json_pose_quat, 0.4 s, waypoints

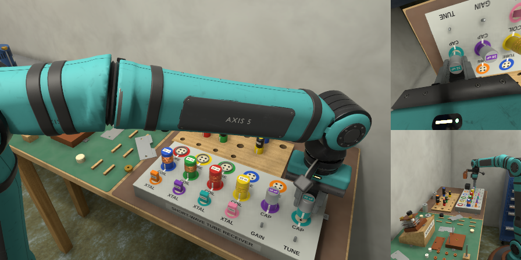R 636 -378 100, 1 0 -100, -30 96 0, 29. Camera 187 -498 598, 55 58 -59, 72 -69 -1
{"arm": {"position": [0.636, -0.378, 0.100], "rotation": [0.003, -0.150, 0.989, 0.000], "gripper": 0.029}}

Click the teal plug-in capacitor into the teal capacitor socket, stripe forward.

{"arm": {"position": [0.637, -0.377, 0.096], "gripper": 0.000}}
